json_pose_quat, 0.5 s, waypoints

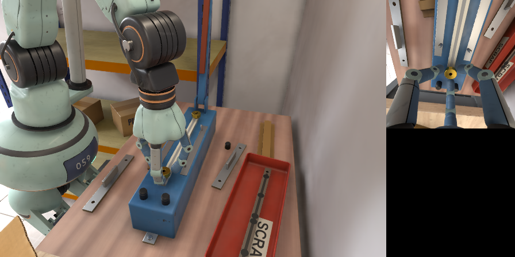R 388 -142 106, 1 0 -100, 96 -28 1, 30, tips 0 -23 146, 19 12 147, -20 11 147. Base. Camera 570 -490 453, -28 79 -54, 94 33 1
{"arm": {"position": [0.388, -0.142, 0.106], "rotation": [0.002, 0.799, 0.601, 0.003], "gripper": 0.030, "thumb": [0.000, -0.023, 0.146], "index": [0.019, 0.012, 0.147], "middle": [-0.020, 0.011, 0.147]}, "base": [0.000, 0.000, 0.000]}

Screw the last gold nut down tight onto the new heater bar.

{"arm": {"rotation": [0.004, 0.391, 0.920, 0.001], "gripper": 0.029}}
